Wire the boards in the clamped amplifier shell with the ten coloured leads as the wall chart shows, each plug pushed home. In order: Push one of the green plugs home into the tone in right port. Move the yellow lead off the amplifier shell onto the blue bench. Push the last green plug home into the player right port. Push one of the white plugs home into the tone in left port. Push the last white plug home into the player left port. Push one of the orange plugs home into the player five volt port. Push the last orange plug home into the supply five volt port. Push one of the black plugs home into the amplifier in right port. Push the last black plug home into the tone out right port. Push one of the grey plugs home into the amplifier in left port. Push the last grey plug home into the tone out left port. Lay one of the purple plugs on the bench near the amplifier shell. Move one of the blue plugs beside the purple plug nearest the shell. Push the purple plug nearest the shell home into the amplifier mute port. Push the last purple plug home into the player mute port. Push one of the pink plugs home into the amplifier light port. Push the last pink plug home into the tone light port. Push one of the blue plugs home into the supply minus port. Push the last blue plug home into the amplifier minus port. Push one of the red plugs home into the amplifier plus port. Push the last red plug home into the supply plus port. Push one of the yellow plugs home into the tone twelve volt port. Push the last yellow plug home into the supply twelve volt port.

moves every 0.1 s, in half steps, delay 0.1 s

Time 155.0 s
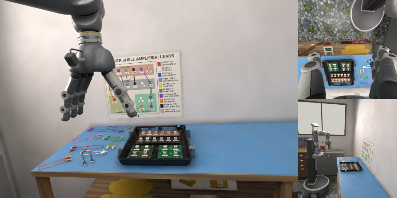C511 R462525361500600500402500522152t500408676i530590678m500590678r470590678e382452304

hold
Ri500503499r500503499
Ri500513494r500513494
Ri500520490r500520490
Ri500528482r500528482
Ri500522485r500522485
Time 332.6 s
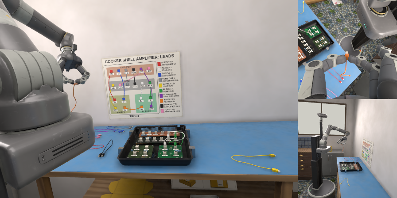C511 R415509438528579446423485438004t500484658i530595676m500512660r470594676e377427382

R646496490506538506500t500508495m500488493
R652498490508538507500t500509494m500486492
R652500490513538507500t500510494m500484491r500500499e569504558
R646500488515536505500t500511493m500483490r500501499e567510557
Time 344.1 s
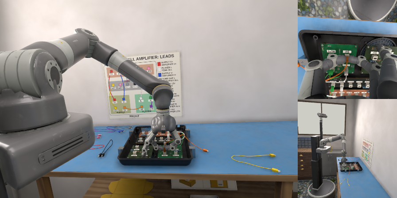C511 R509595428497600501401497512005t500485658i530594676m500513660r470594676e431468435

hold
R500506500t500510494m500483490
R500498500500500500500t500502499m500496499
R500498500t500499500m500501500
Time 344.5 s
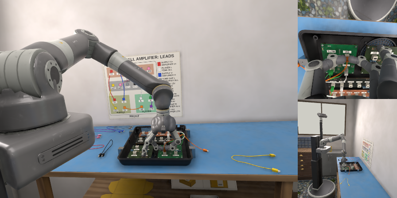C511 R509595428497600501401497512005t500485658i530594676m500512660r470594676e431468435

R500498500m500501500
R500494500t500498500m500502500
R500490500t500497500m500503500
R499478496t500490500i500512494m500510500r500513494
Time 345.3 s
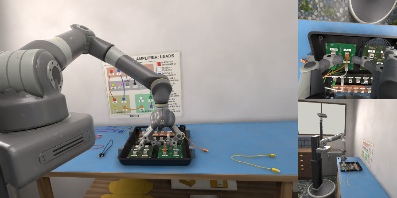C511 R509587427501600501401501512025t500475658i530611667m500523660r470611668e426462433

R517434495495474485500i500509493r500509493e451486489
R525444502493460489500i500505496
R534456506493450495500
R542470508494444500500r500502498
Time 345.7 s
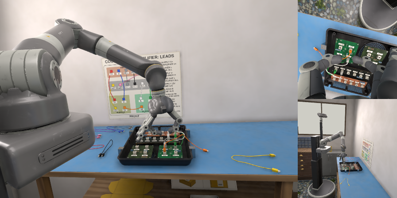C511 R512572426511599500401511490028t500473657i530623658m500524660r470623659e417457430

R547482512492438504500
R552492514492438506500
R554500515492438506500
R555506513492438504500r500503497e554522510
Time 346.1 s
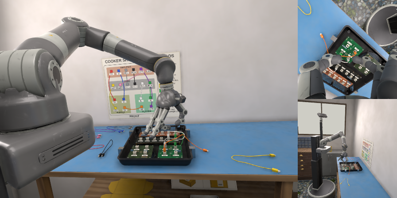C511 R522567429509600499416507446028t500473658i530625657m500524660r470623659e426457431

R555506513494440504500e552524510
R554508515494438504500
R556508515494438504500
R555508513494440504500
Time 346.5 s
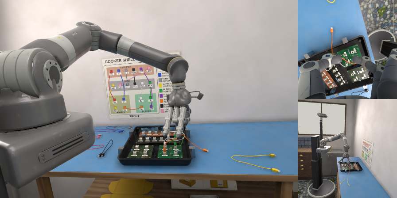C511 R534569432506600496452500413028t500473658i530624657m500524660r470622659e439462433

R555506513494438504500
R554508515494438504500
R554508515492440504500
R552510514493440502500e545532499
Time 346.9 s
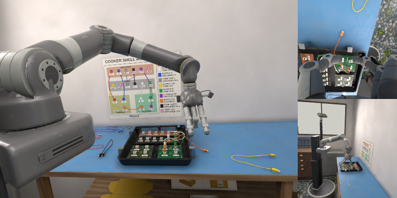C511 R546570435505600493498493400028t500473658i530624657m500524660r470622659e451466432

R550516513495444502500e541534497
R543526511495454502500
R535540508497464503500
R523554506497476501500
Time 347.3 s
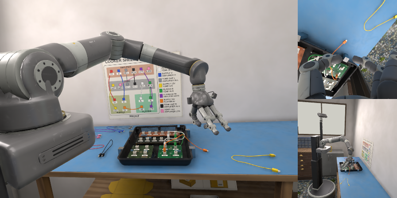C511 R557574438505599490540489409028t500473658i530624657m500524660r470622659e461474432

R516564503500488500500
R509564503501496498500
R504558501
R502544501
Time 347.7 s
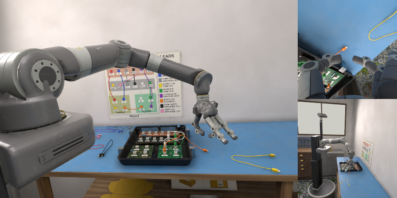C511 R562588439505599489551488415028t500473658i530624657m500524660r470622659e467483431

R503528499
R500516500
R498508499
R499502502
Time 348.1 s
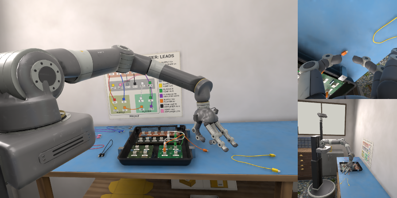C511 R562595439506599489551488415028t500473658i530624657m500524660r470622659e468487431

hold
R500500500
hold
R500498500t500504500m500496500r500502498
R498490499501506496500t500505500m500495500
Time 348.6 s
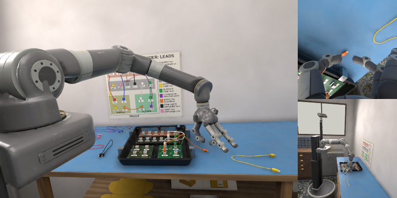C511 R562595439506599489551488415028t500473658i530624657m500524660r470622659e468488432

R498480499503512491500m500495500
R496466501502520482500t500504500m500495500r500503497
R494454500503530473500
R489444502502538465500t500503500
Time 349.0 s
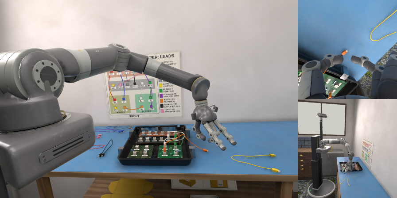C511 R562591439512599490542486410018t500477658i530624657m500519660r470621660e463485433

R487442502499546460500t500500499m500498499
R482462504495548460500t500503498i500498502m500492496r500501499e394544524
R477486505492544463500t500500499i500500499m500498499r500504497
R477518505492536470500t500503499i500498502m500494498r500501499
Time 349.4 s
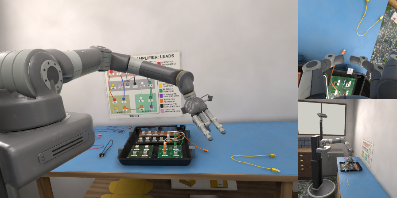C511 R560580439533593485510481402014t500479657i530624657m500516660r470621660e441487439

R478542503493528476500t500501501i500502498m500504502r500505496
R485554501495518485500i500504496
R491556501496508492500i500504497
R496546501i500504497
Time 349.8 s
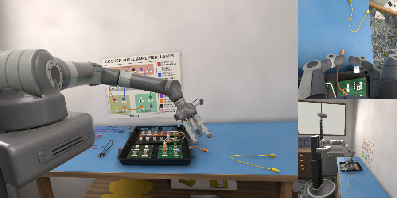C511 R555587440546584470479477405010t500481657i530622659m500514659r470624658e430502440

R498532499500500500500i500503497
R500520500i500501499r500502498
R500510500
Ri500502498
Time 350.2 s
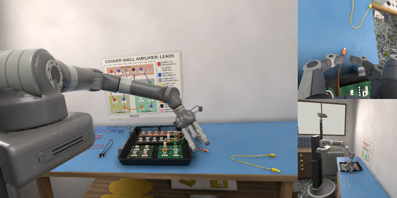C511 R554594440546583469478477405012t500481658i530624658m500516660r470623659e431507440

hold
Rr500503497
hold
R500498500t500496500m500505500
R500490500503496499500
R499480497506488496500
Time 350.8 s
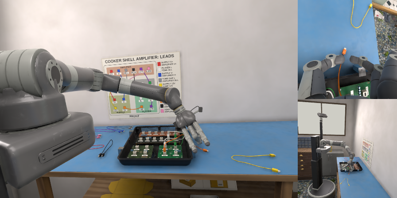C511 R554595440546583469478477405013t500481658i530623658m500517660r470623659e431507440

R494484494510480491500
R493494491513474488500
R494504492515472488500e466478499
R495510490512474489500
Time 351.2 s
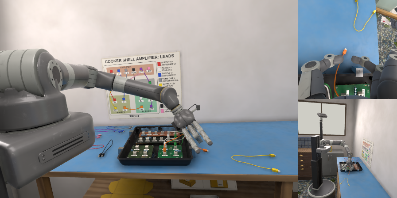C511 R554592439555582482491485402021t500477658i530623658m500521660r470622659e423502440

R497516490510480491500
R498524493506486494500
R499520496503492497500e490524499
R499512497
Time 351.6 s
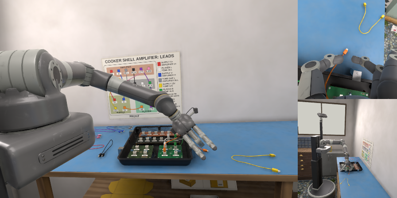C511 R553595438562579497505492400021t500477658i530623658m500521660r470622659e420500440

hold
R500502500
hold
hold
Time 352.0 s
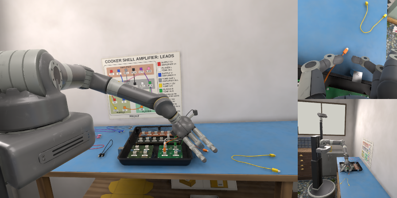C511 R553597437562578499507493400021t500477658i530623658m500521660r470622659e419503439

R506502502502502505500
R512504502504506508500
R520508503505512510500
R521512505506514513500
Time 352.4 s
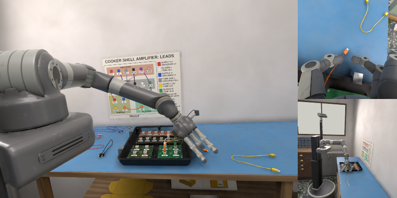C511 R554597438560580498505494400021t500477658i530623658m500521660r470622659e423501440

R520514503506510513500
R518518502506508508500
R512520502
R506518502
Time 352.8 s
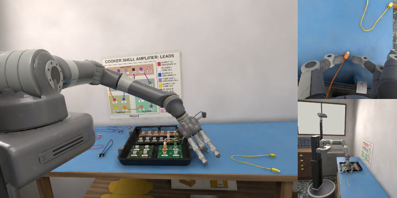C511 R559601438552585497496499400021t500477658i530623658m500521660r470622659e433499440

R502514501502500501500
R503512499r500502498
R503512499r500502498
R503512499r500502498
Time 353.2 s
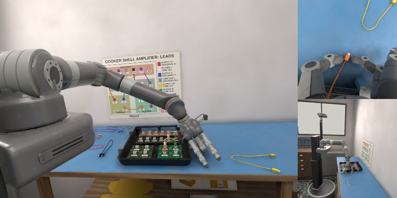C511 R559603439552585497496499400021t500477658i530623658m500521660r470624658e435501440

hold
Rr500502498
hold
hold
R501504498r500501498
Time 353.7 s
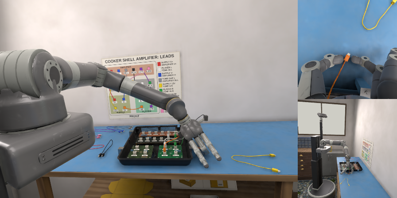C511 R560605439551586495496497400021t500477658i530623658m500521660r470626655e436502440

R501504496
hold
Rr500500499
Rt500505500i500501498m500495500r500499501
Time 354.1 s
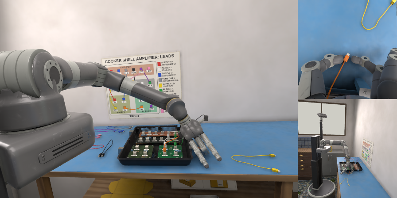C511 R560604438551586495495498400021t500477658i530623658m500521660r470626656e436502440

hold
hold
Rt500503500m500495500
Rt500503500m500495500
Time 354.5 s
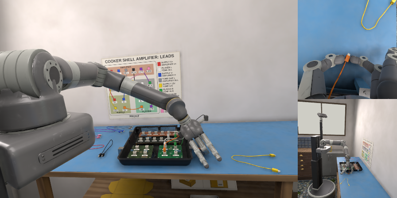C511 R560604438551586495495497400013t500481658i530620661m500517660r470626656e436502440

Rt500503500
Rt500504500m500495500
Rt500500499i500505496m500498499r500498501
Rt500502497i500501499m500494496r500495504
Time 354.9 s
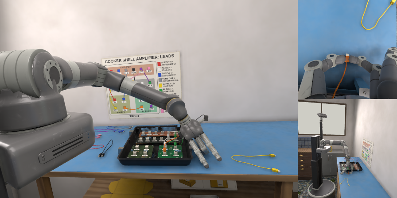C511 R560604438551586495495497400007t500483658i530619662m500513660r470626656e436502440

Rt500504497i500497503m500492495r500491508
Rt500506497i500493506m500491495r500488510
Ri500492506m500491496r500488510
Ri500493505
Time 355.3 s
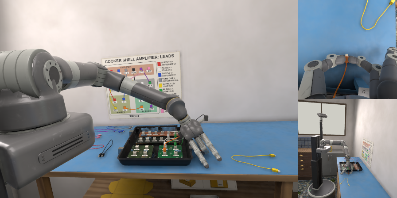C511 R560604438551586495495497400005t500483658i530617664m500511659r470623658e436502440

R502504507i500495503r500488510
R502496507507498498500
R501484504
R501472504i500503498r500490508
